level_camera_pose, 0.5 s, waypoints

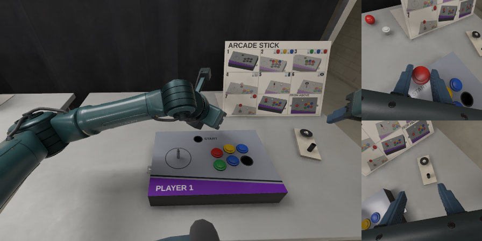R 380 245 282, 23 78 58, 93 0 -37, 60. L 100 322 392, 49 67 55, 74 0 -67, 33. Base. Camera 455, 0 65 76, 100 0 0
R595561320523578558593500463060 L525581348549567555574500433033 B500500500

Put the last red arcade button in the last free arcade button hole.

L538579319560567543559500419000
